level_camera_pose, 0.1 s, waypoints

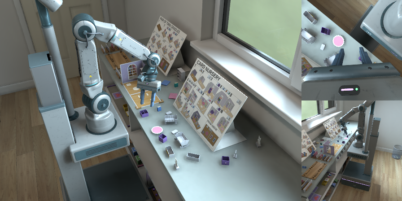R -63 854 1206, -14 95 -29, -91 -1 42, 45. Base. Camera 1710, -3 57 82, 100 5 0
R484713551486595471409499542045 B500500500

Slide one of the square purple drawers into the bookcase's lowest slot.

R497721531478595477427500568045
